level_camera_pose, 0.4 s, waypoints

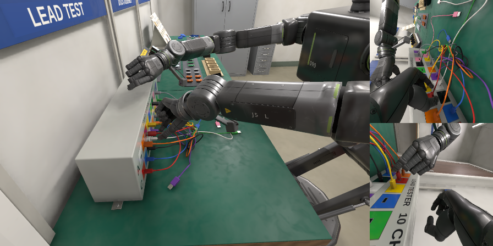R -177 237 532, -83 42 -37, 21 -37 -90, 6, tips 17 32 106, 18 62 108, 6 43 74, -10 40 66, -21 39 59. L -71 335 447, -64 77 -2, 3 0 -100, 12, tips 15 -28 124, 15 -66 125, 6 -44 74, -10 -41 66, -21 -39 59. Base. Camera 431, -1 56 83, 100 2 0
R456559383417542463521463410006t500500500i500500500m500500500r500500500l500500500 L482584362436577498503500400012t500500500i500500500m500500500r500500500l500500500 B500500500

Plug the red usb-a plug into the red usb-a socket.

Rt500499500 L481584361436577498503500400002t500493500i501507500
